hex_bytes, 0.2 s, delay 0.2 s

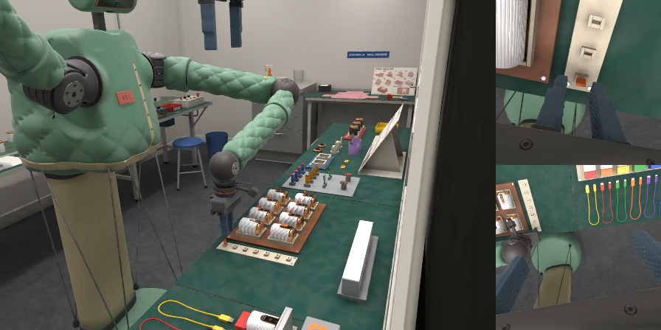R -44 9 719, 0 100 0, -33 0 -94, 110. L -80 562 1008, 0 100 0, -42 0 -91, 24. Camera 624, -1 33 94, 100 3 0

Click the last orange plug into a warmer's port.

7FF8018008008008000007FC805805800800800C82
